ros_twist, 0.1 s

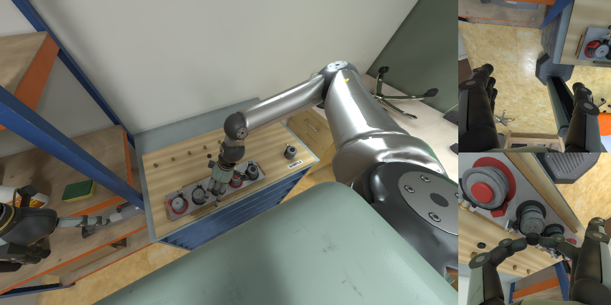R 388 -106 952, 10 23 -97, -78 63 7, 17, tips 0 -20 129, 23 91 138, 0 14 131, -23 89 139. L 347 313 1105, 0 0 -100, 0 -100 0, 126, tips 0 76 145, 23 -74 147, 0 -74 147, -23 -74 147. Base. Camera 120 -31 1550, 52 -25 -81, -43 -90 0

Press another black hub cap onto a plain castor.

right_twist: {linear: {x: 0.000, y: 0.000, z: 0.000}, angular: {x: 0.00, y: 0.00, z: 0.00}}
right_gripper: {position: 0.002}
right_thumb: {thumb_x: 0.000, thumb_y: 0.000, thumb_z: 0.000}
right_index: {index_x: 0.000, index_y: 0.000, index_z: 0.000}
right_middle: {middle_x: 0.000, middle_y: 0.000, middle_z: 0.000}
right_ring: {ring_x: 0.000, ring_y: 0.000, ring_z: 0.000}
left_twist: {linear: {x: 0.000, y: 0.000, z: 0.000}, angular: {x: 0.00, y: 0.00, z: 0.00}}
left_gripper: {position: 0.126}
left_thumb: {thumb_x: 0.000, thumb_y: 0.000, thumb_z: 0.000}
left_index: {index_x: 0.000, index_y: 0.000, index_z: 0.000}
left_middle: {middle_x: 0.000, middle_y: 0.000, middle_z: 0.000}
left_ring: {ring_x: 0.000, ring_y: 0.000, ring_z: 0.000}
cmd_vel: {linear: {x: 0.000, y: 0.000}, angular: {z: 0.00}}
